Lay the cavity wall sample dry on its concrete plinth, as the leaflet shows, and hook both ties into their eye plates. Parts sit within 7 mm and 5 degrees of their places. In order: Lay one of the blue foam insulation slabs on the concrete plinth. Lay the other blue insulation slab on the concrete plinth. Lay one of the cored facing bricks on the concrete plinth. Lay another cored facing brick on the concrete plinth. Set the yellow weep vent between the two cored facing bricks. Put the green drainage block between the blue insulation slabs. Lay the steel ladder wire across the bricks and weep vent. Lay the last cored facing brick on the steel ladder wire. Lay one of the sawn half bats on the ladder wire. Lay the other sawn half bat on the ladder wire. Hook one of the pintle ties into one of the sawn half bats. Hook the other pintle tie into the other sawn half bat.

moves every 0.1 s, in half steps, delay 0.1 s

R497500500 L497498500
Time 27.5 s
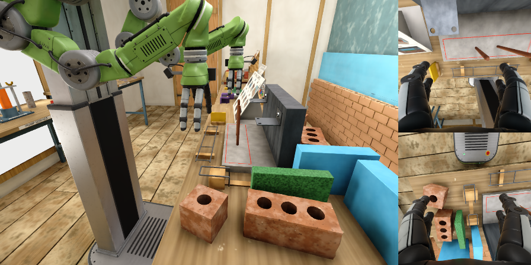C524 R498545383500600500524500597126t518426647i518574647m482574647r482426647e427510383 L541545481500600500476500403126t518574647i518426647m482426647r482574647e468505479

R497494500 L497494500
R497482500e500482500 L497482500e500484500
R499466499e500466500 L497466500e500468500
R499450499e503454500 L499450499e503456500
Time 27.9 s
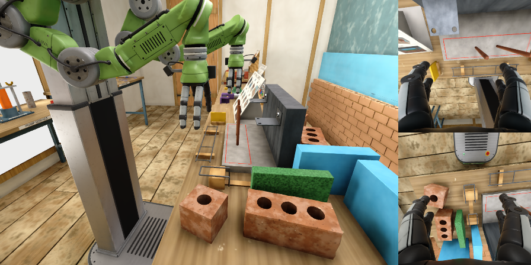C524 R498543383500600500524500597126t518426647i518574647m482574647r482426647e426509383 L541543481500600500476500403126t518574647i518426647m482426647r482574647e468504479

R497446500e503450500 L499446499e503452500
R499450501e500452500 L497450500e500452500
R499454501e500454500 L499454501e500454500
R497454500e500454500 L499452501e500454500
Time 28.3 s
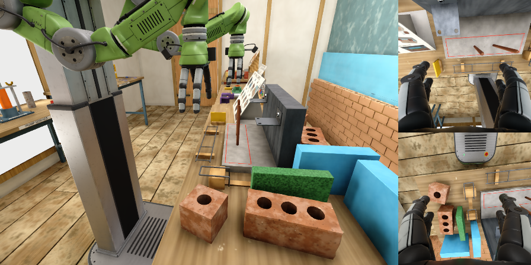C524 R498532383500600500524500597126t518426647i518574647m482574647r482426647e427498383 L541532481500600500476500403126t518574647i518426647m482426647r482574647e468494479

R499456499e500456500 L497454500e500454500
R497466500e500466500 L497466500e497460500
R497480500e500480500 L499482499e500476500
hold
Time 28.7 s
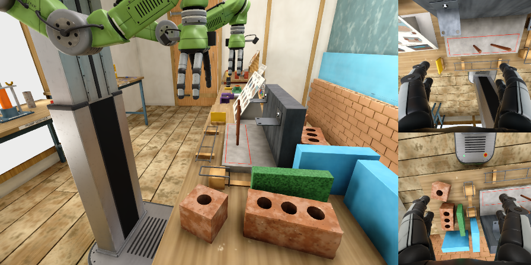C524 R498524383500600500524500597126t518426647i518574647m482574647r482426647e427489383 L541524481500600500476500403126t518574647i518426647m482426647r482574647e468484479

L497498500
hold
hold
L496502516
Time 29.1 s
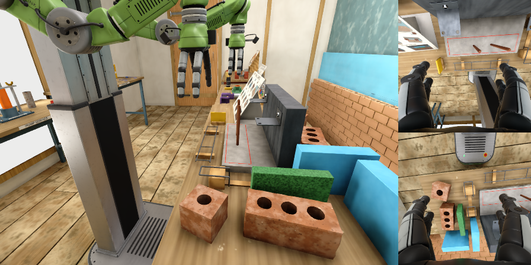C524 R499524383500600500524500597126t518426647i518574647m482574647r482426647e427489383 L542524481500600500476500403126t518574647i518426647m482426647r482574647e468483479

L496506531
L496512545
L495516555
L496516561
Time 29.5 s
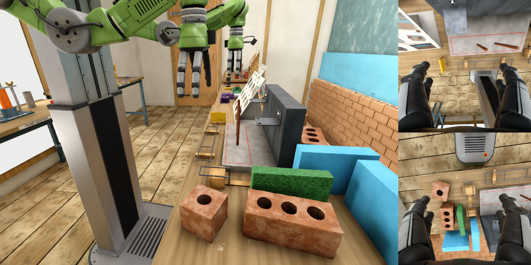C524 R498524383500600500524500597126t518426647i518574647m482574647r482426647e427489383 L541526488500600500476500403126t518574647i518426647m482426647r482574647e468485481

L497514560
L497512551
L495510538
L495504520
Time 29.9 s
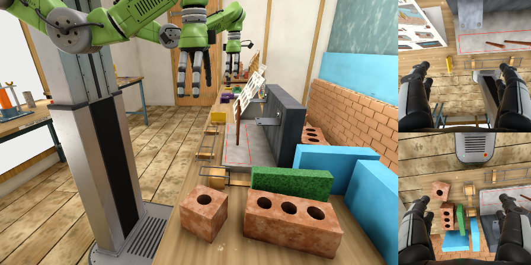C524 R498524383500600500524500597126t518426647i518574647m482574647r482426647e427489383 L541529500500600500476500403126t518574647i518426647m482426647r482574647e468487483

L497500506
hold
hold
hold
hold
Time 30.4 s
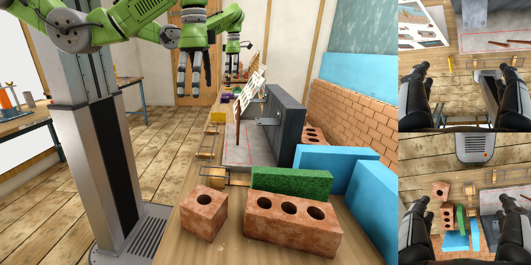C524 R498524383500600500524500597126t518426647i518574647m482574647r482426647e427489383 L541530502500600500476500403126t518574647i518426647m482426647r482574647e469488484

hold
L496496499
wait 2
Le501516501
hold
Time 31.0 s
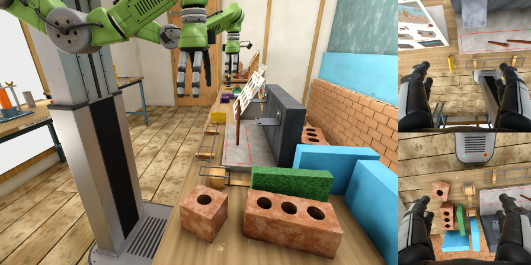C524 R498524383500600500524500597126t518426647i518574647m482574647r482426647e427489383 L540530502500600500476500403126t518574647i518426647m482426647r482574647e468487484

hold
B505504501
B514510503
B525517506
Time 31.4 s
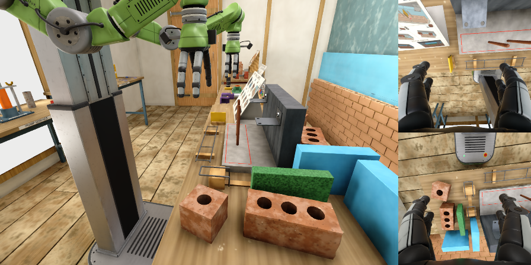C524 R499523384500600500524500597126t518426647i518574647m482574647r482426647e430489384 L541529502500600500476500403126t518574647i518426647m482426647r482574647e471488485

B534524508
B542530510
B548534511
B552537513
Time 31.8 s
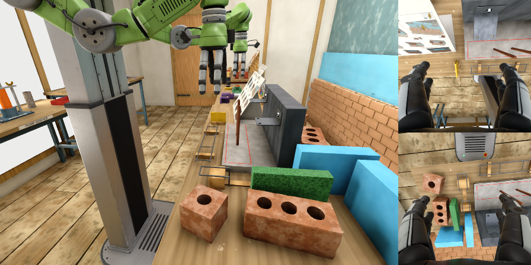C524 R518523392500600500522500598126t518426647i518574647m482574647r482426647e450489392 L557529512500600500478500402126t518574647i518426647m482426647r482574647e489488494

B553538513
B554538513
B552537512
B548534511
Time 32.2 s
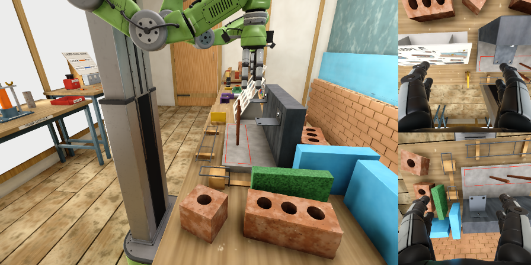C524 R546524407500600500518500598126t518426647i518574647m482574647r482426647e477489404 L580530528500600500482500402126t518574647i518426647m482426647r482574647e512488507

B541530510
B534524508
B526518506
B515510504
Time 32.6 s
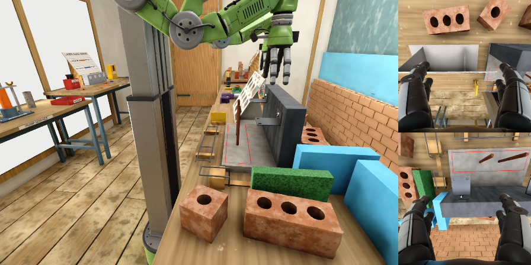C524 R565524418499600500516500599126t518426647i518574647m482574647r482426647e492489411 L596530539500600500484500401126t518574647i518426647m482426647r482574647e525488515

hold
hold
hold
hold
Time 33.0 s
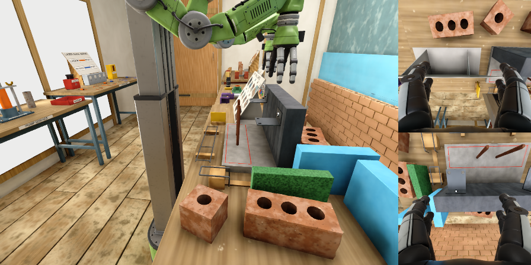C524 R568524420500600500515500599126t518426647i518574647m482574647r482426647e496489413 L599530542500600500485500401126t518574647i518426647m482426647r482574647e528488517

hold
hold
hold
hold
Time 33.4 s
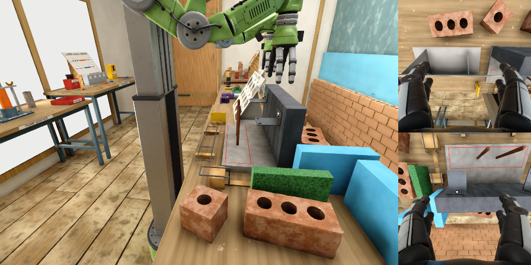C524 R568524419500600500515500599126t518426647i518574647m482574647r482426647e497489412 L598530541500600500485500401126t518574647i518426647m482426647r482574647e529488517

hold
R501500487500494500500t500501500i500499500m500499500r500501500 L494496497
R512502475500486500500t500507500i500494500m500494500r500506500
R524504465500478497500t500512500i500488500m500488500r500512500
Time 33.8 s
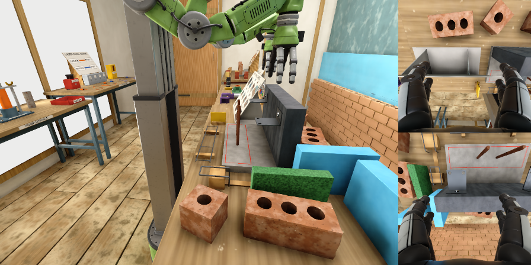C524 R569524419500600500513500599126t518426647i518574647m482573647r482427647e497488413 L598529541500600500485500401126t518574647i518426647m482426647r482574647e529488517

R532506456500472497500t500511500i500489500m500489500r500511500
R537508447500468497500t500509499i500489499m500489499r500511499
R538508440499464499500t500506500i500489500m500489500r500511500e539504493
R539508436499462499500t500505500i500489500m500489500r500511500
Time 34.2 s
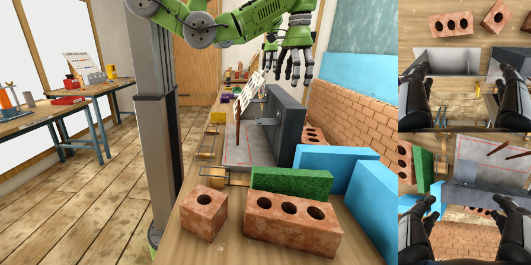C524 R575525410501600500494500600105t518440647i518560647m482560647r482440647e502489412 L599530541500600500485500401126t518574647i518426647m482426647r482574647e529488517

R541508434499460499500t500505500i500488500m500488500r500512500
R541508434499460499500t500507500i500491500m500491500r500509500
R542508433499460499500t500508500i500496500m500496500r500504500
R542508433500462497500t500508500i500497500m500497500r500503500
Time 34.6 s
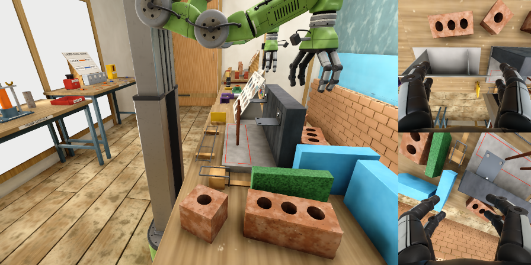C524 R584527397500600500466500594084t518447647i518547647m482547647r482453647e512488409 L599530541500600500485500401126t518574647i518426647m482426647r482574647e529489517

R541512434500462497500t500499500i500495500m500495500r500505500
R538514435500460497500t500507500i500482498m500482498r500518498
R535518435500460497500t500502500i500499500m500499500r500501500
R534522436498462496500t500507500i500496500m500496500r500504500
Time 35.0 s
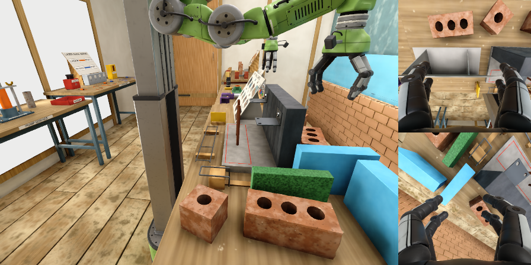C524 R594530383500600501440499580072t518452647i518540647m482540647r482460647e522486404 L599530541500600500485500401126t518574647i518426647m482426647r482574647e529489517

R530526438497462494500t500501500i500509501m500509501r500491501
R527532441497460494500i500506500m500506500r500494500
R524536444498460496500t500499500
R523542448497462497500
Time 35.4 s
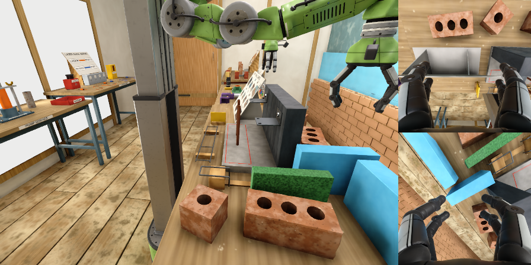C524 R601536369502600501420501560069t518457647i518541647m482541647r482459647e529486398 L599530541500600500485500401126t518574647i518426647m482426647r482574647e529489517

R520546451497462497500
R518552457497462500500
R515554462497464500500
R513558468497468500500
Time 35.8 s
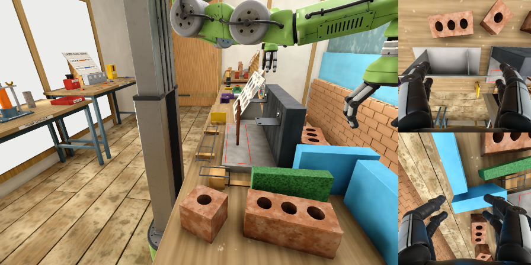C524 R606547358501600501405500532072t518456647i518544647m482544647r482456647e537487391 L599530541500600500485500401126t518574647i518426647m482426647r482574647e529489517

R509560476499474499500
R505554486499484499500
R501544493499492499500
R499524499
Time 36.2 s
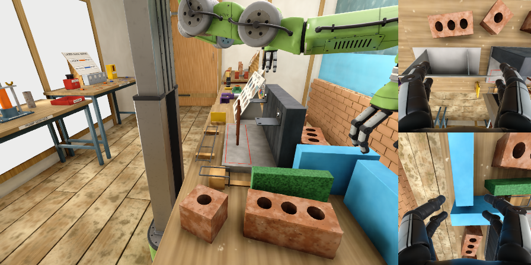C524 R608558353500600501401500517072t518456647i518544647m482544647r482456647e540489388 L599530541500600500485500401126t518574647i518426647m482426647r482574647e529489517

hold
hold
hold
hold
